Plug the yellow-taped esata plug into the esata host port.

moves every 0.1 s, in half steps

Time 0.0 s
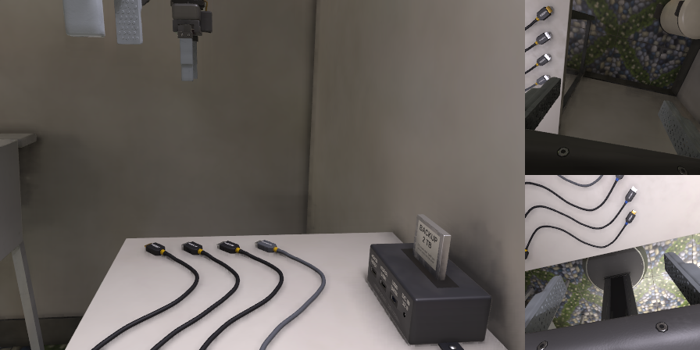C515 R474493329500600500509500400110e446407272 L466506457500600500491500600110e407419471

hold
hold
L498498501499500498500
L495496507
L491494511495498497500
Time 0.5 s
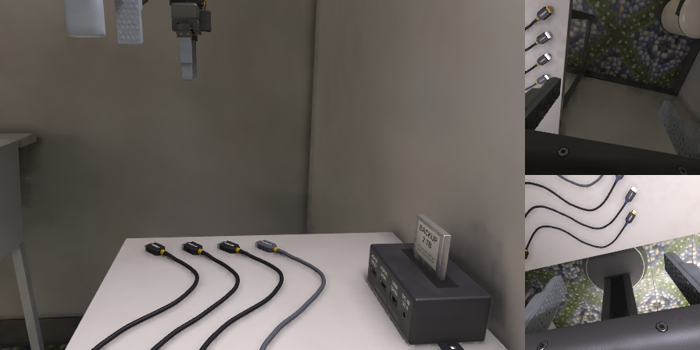C515 R474493329500600500509500400110e446407272 L466505457501600499491501600110e406419472

L490492513493496495500
L487492516492496494500e466504519
L484492519489498493500e459504519
L483490520487498490500e451512526
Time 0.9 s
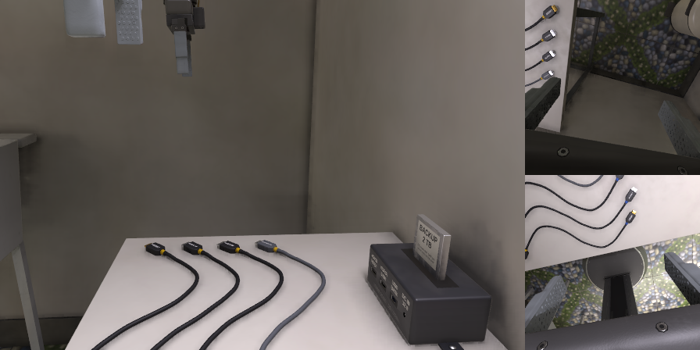C515 R474493329500600500509500400110e446407272 L463503461506599491489509599110e398420476

L480490520485498489500e446518533
L479494518482498489500e443524535
L479496515480498488500e440532535
L479498513477500485500e437542538
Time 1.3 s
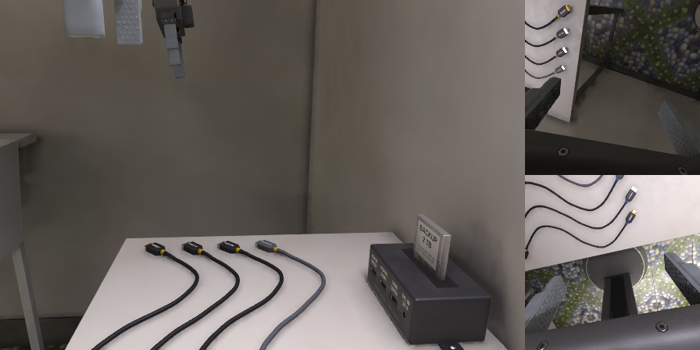C515 R474493329500600500509500400110e446407272 L459502465515596478489524596110e386426484

L482500507476502484500e437550538
L483504499474504482500e440558538
L487508490472506479500e445568537
L493508482471510478500e449576536
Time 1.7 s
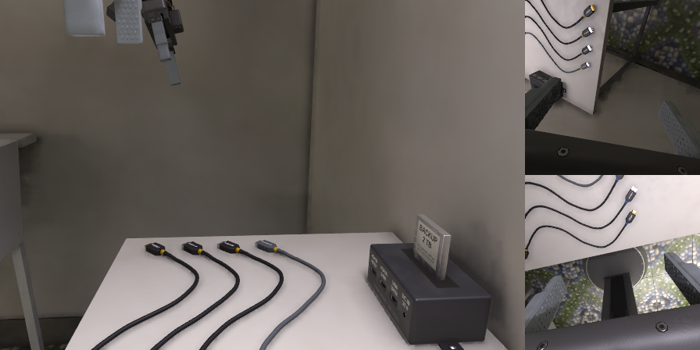C515 R474493329500600500509500400110e446407272 L456503465526588461496541591110e373438492

L499508472468512478500e460586534
L506506461466516476500e469594532
L511504448467520473500e484600527
L516502439468522472500e500604521
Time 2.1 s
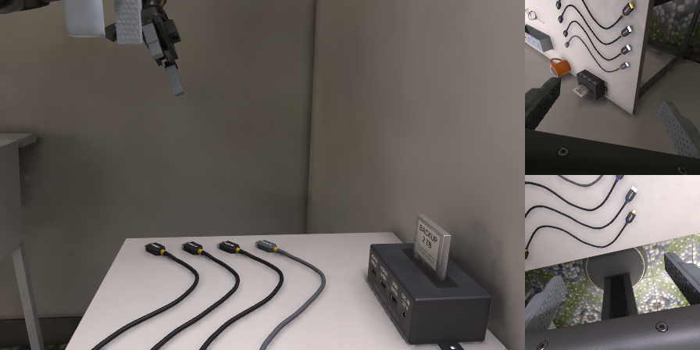C515 R474493329500600500509500400110e446407272 L457504455535567435518563575110e367458498

L521500429467524473500e516606518
L528502421466524476500
L532508417469524479500e549602503
L535520415473522486500e564584498
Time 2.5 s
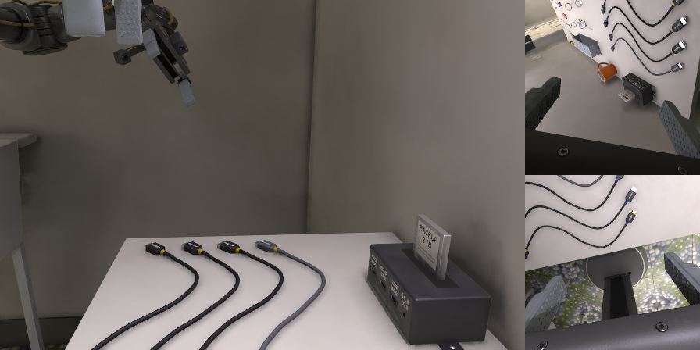C515 R474493329500600500509500400110e446407272 L463506438531544416542573554110e373481501

L537532408479522497500e582574488
L537550405485520507500e594566481
L536560401493520514500e600552473
L531564400500520516500e605534469
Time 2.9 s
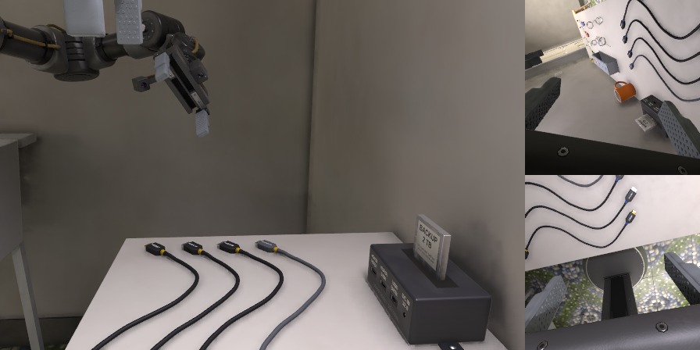C515 R474493329500600500509500400110e446407272 L471517417514537408544580539110e393495497

L523564401506522516500e605518463
L515562400511522517500e608506458
L509558406520524514500e608492450
L504556415526524512500e605476447
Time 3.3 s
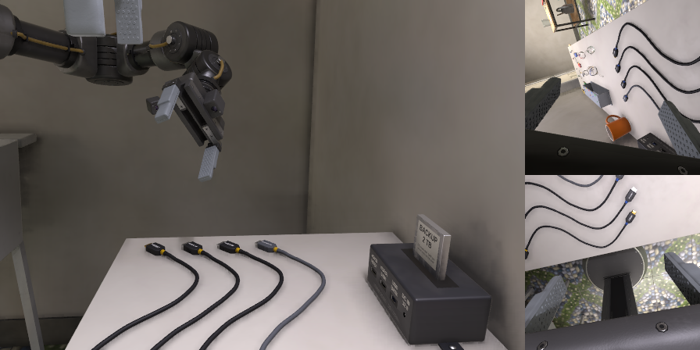C515 R474493329500600500509500400110e446407272 L473529399496545411542582539110e417497487

L502554428529524509500e600464444
L499550443535522507500e591456441
L499548459539520503500e584446439
L502544477541520502500e577434437
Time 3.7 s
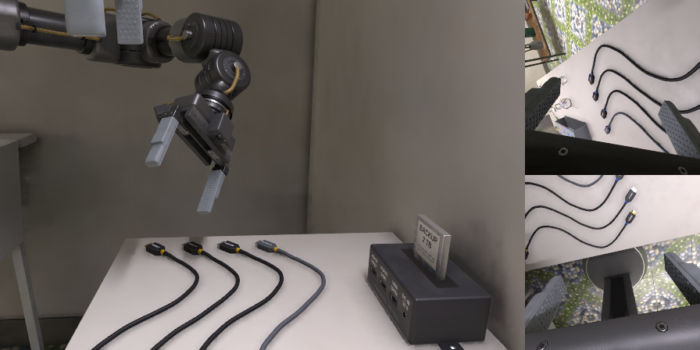C515 R474493329500600500509500400110e446407272 L474541385477567430546571553110e437488474

L503540495543518501500e567430437
L508534509544514496500e554428441
L514526522544514494500e547428441
L519518534543512492500e537428442
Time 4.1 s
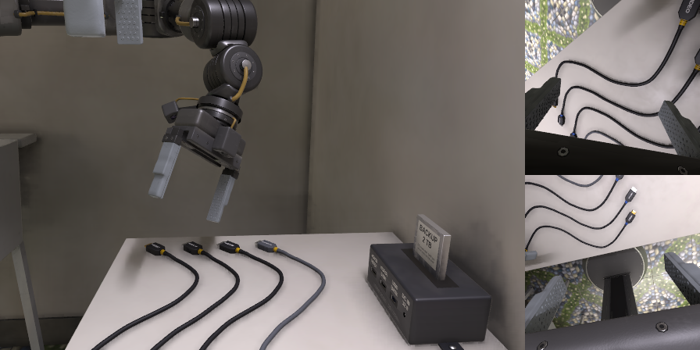C515 R474493329500600500509500400110e446407272 L476548388473586457555550567110e449473461

L522510541542508493500e530430443
L525504547540506492500e523432444
L527496550538506489500e515436450
L526488552535504489500e511442454
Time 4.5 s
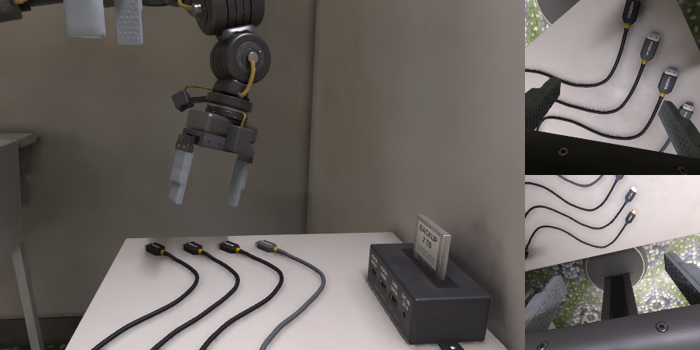C515 R474493329500600500509500400110e446407272 L481548398478596485561526575110e454459450

L526484549532502491500e508448457
L524482543528502492500e506456461
L521482540525502492500e503462466
L517482533520500493500e499468474
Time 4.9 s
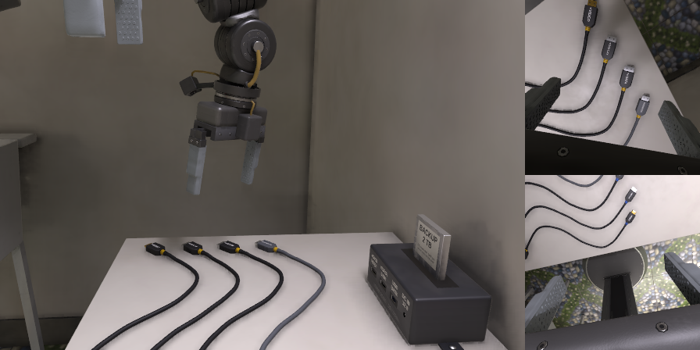C515 R474493329500600500509500400110e446407272 L486545407483599502562509578110e455449442

L515484527516500494500e499476480
L510488521510500497500e500482484
L505494512506500498500
L501498504
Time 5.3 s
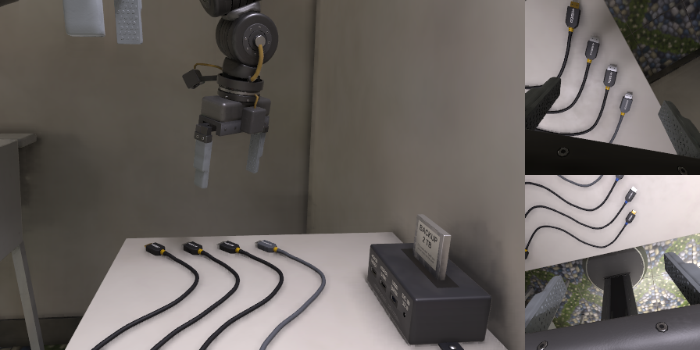C515 R474493329500600500509500400110e446407272 L488542411486598511562500578110e455445438

hold
hold
L500508500500500500460
L502518499500500500460
L500534497500500500460
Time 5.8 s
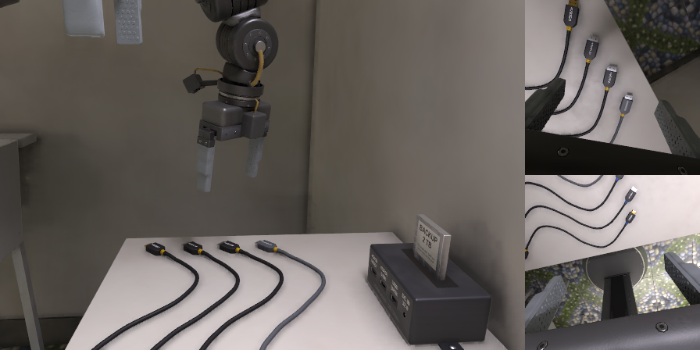C515 R474493329500600500509500400110e446407272 L488544411486598511562500578101e455446438

L499548498500502500460
L500556500500502500460
L502560499500500500460
L502558499500500500461e512554505
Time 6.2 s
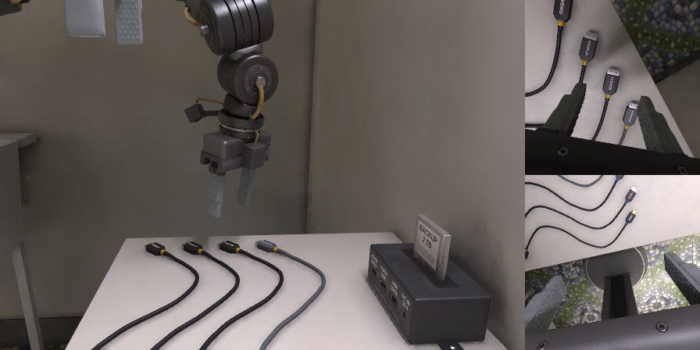C515 R474493329500600500509500400110e446407272 L489557411486598511563500578050e458455438

L502552499
L500540500
L500524500
L499510498
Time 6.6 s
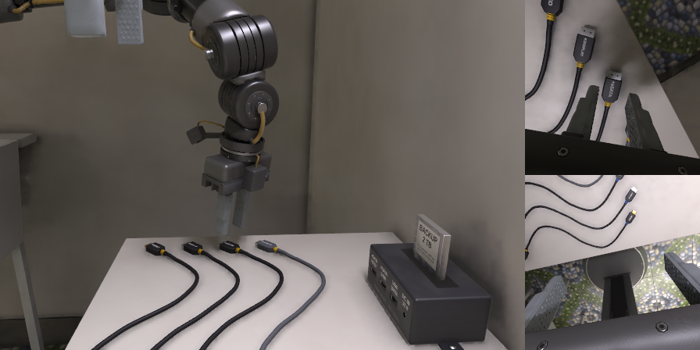C515 R474493329500600500509500400110e446407272 L489565411486598511563500578031e460462438

hold
hold
hold
L500510500
L498520501501500502500
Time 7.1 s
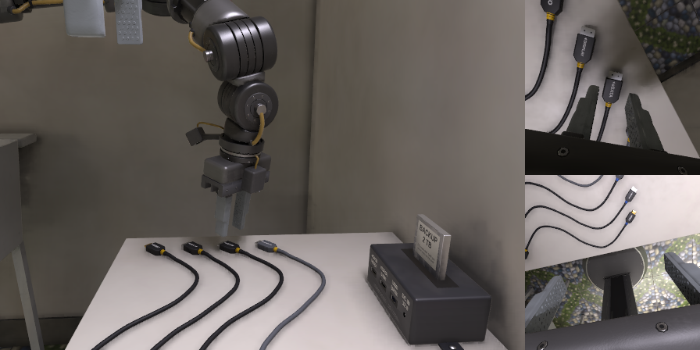C515 R474493329500600500509500400110e446407272 L489566411486598511563500578031e460463438

L498530501503500503500
L498534501503500503500
L498530501
L500516500
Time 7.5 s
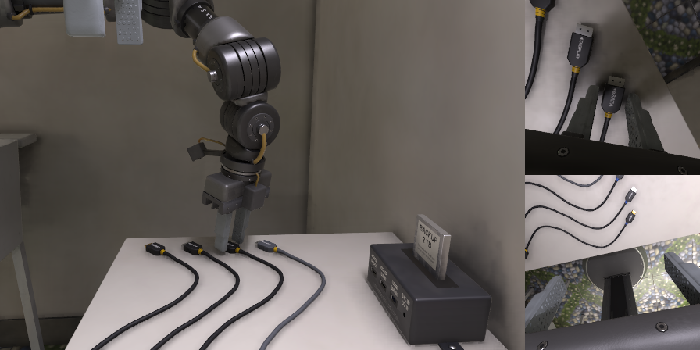C515 R474493329500600500509500400110e446407272 L488572411484598512563500578031e461468436

L500506500
hold
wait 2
L500500500500500500469
hold
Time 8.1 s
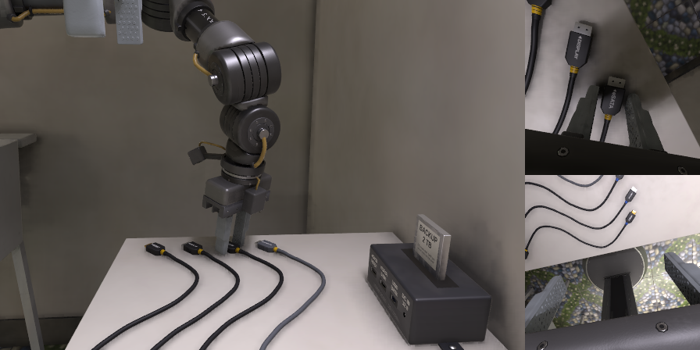C515 R474493329500600500509500400110e446407272 L489573411484598512563500578030e462469436

hold
hold
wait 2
L502492499501502502500
L503484497501506502500
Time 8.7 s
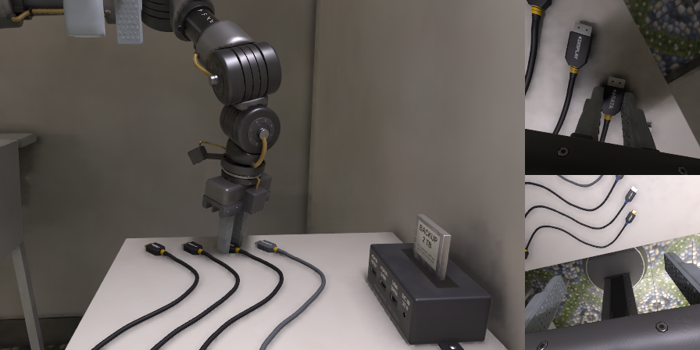C515 R474493329500600500509500400110e446407272 L489573411484598512563500578021e462469435

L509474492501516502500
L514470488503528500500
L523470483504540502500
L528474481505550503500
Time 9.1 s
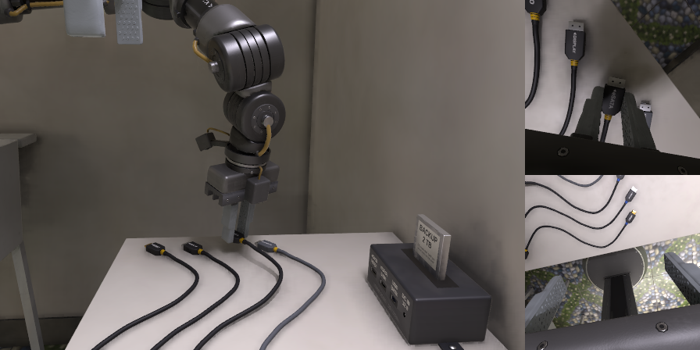C515 R474493329500600500509500400110e446407272 L492567409486598517577500563021e463464430

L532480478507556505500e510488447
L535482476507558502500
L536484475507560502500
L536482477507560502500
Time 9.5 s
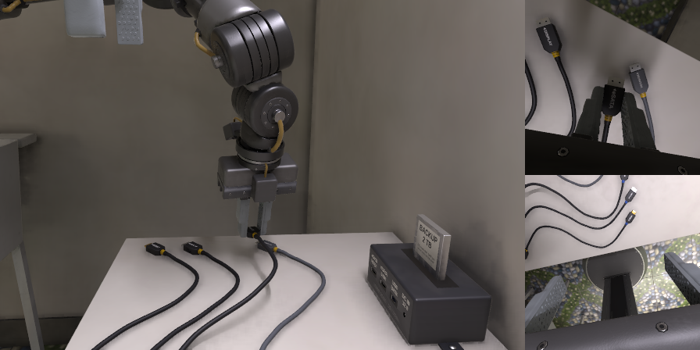C515 R474493329500600500509500400110e446407272 L499563404493596527597500525021e464461418

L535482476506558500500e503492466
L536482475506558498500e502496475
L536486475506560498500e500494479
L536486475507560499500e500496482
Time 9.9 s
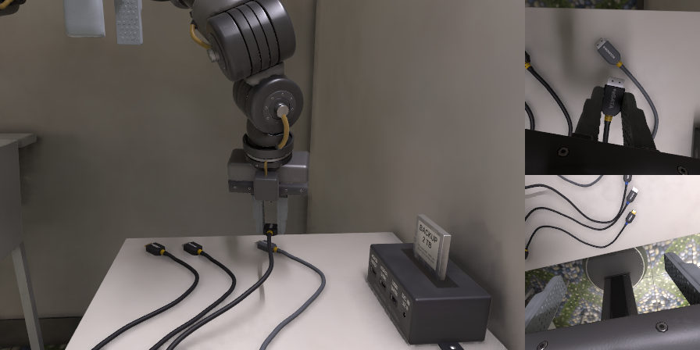C515 R474493329500600500509500400110e446407272 L507559398507595531598500481021e465460411

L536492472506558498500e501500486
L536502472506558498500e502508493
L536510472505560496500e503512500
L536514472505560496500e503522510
